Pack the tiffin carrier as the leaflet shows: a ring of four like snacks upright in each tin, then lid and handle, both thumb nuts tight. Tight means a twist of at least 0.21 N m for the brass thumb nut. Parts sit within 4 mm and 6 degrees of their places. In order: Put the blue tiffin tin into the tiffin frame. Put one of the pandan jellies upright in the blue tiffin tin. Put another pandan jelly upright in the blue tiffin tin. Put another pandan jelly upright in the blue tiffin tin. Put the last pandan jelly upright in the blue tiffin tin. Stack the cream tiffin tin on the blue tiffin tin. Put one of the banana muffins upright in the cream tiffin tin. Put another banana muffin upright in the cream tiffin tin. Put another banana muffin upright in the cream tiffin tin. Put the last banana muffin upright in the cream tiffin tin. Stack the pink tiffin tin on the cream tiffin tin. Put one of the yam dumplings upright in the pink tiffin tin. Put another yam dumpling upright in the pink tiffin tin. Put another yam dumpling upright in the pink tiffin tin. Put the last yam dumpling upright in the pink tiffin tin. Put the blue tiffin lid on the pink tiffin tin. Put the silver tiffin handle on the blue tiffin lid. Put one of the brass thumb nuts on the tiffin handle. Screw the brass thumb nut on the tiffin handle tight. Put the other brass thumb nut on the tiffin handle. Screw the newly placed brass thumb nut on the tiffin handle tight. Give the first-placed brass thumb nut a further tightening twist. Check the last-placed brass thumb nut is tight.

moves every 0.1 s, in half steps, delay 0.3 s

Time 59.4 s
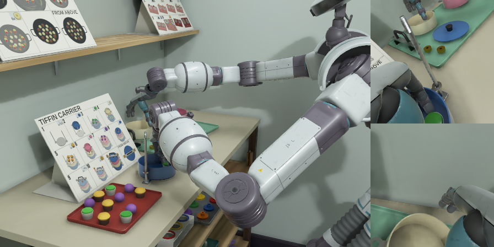C517 R445642718500600500439500579119t521463638i530652638m506652639e575584724 L482650609520598501548491413022t522471653i522413654m509444578e536626490

Lm500500503
Lm500500503
L500496500m500500503
L500478500
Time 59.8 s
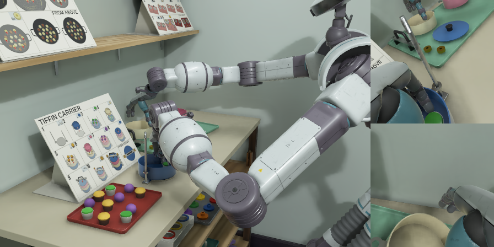C517 R445642718500600500439500579119t521463638i530652638m506652639e575584724 L482650609520598501548491413023t521472653i522411654m509446590e536626490

L500452500t500503500i499498500m500499502
L501422498499494504500
L498402495497486507500
L490392486495480509500
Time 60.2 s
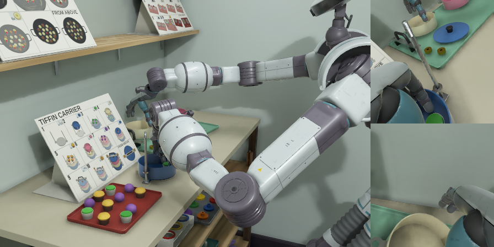C517 R445642718500600500439500579119t521463638i530652638m506652639e575584724 L482648609520598501548491413024t521473653i522411654m509446592e535625490

L485396473494476511500
L471410453493474512500
L456428434493474512500
L445456419492474510500
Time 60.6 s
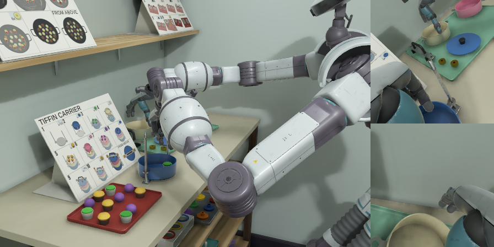C517 R445641718500600500439500579119t521463638i530652638m506652639e575584724 L481627607514599500558492419028t521475653i522409654m509445593e530619490

L441482413490474509500
L438502408490476509500
L438514408489476511500
L438522408489474511500e521484450
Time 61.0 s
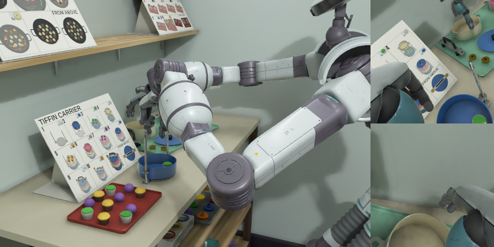C517 R445641718500600500439500579119t521463638i530652638m506652639e575584724 L471614592506600497573494432028t521475653i522409654m509445593e528610484

L440526411489474511500
L441530412488474510500
L443536412488474508500
L443540412486474508500
